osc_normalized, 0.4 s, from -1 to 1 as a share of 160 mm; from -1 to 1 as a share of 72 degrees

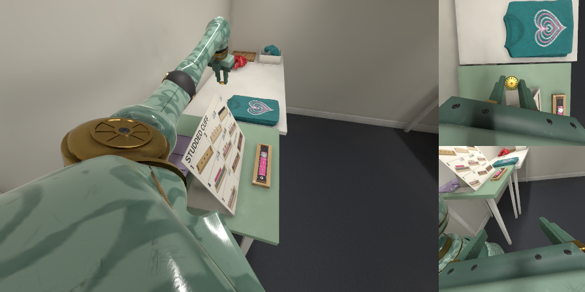R 276 -215 70, 42 81 -42, 89 -45 3, 110. L 497 717 266, 23 22 -95, 51 -86 -7, 28. Base. Head 60 45. Camera 110 71 569, 35 62 -70, 87 -50 0

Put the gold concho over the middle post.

[0.000, 0.000, 0.000, 0.000, 0.000, 0.000, -1.00, 0.434, -0.652, -0.083, -0.016, -0.009, -0.046, 0.56, 0.000, 0.000, 0.000, 0.000, 0.000]
